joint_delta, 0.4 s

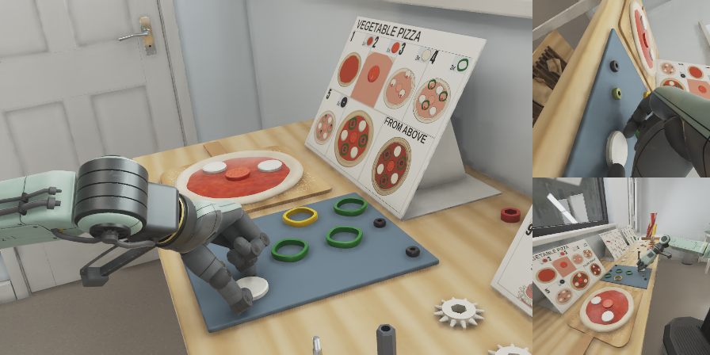R joints 47 -7 102 41 -69 -109, 471 -239 874, 38 -39 -84, 72 70 0, 25, tips 22 25 129, 22 86 130, 8 52 86, -13 49 76. Torso joints 775. Base. Camera 103 -758 1299, 57 72 -39, 74 -66 -12

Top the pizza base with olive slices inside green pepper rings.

R500500500499500500484t501503500i501496500m500500495r500501496 B500500500
